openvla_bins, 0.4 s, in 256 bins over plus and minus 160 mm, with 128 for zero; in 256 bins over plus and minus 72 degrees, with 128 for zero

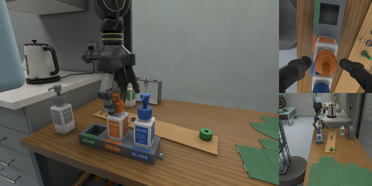R -72 30 447, 1 94 33, 29 -32 90, 55, tips 0 -40 176, 30 118 162, 0 38 178, -30 117 163. Base. Camera 339, 0 -95 -32

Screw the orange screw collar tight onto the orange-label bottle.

128 126 128 128 53 102 90 128 128 128 128 129 127 128 128 128 128 131 126 128 128 128
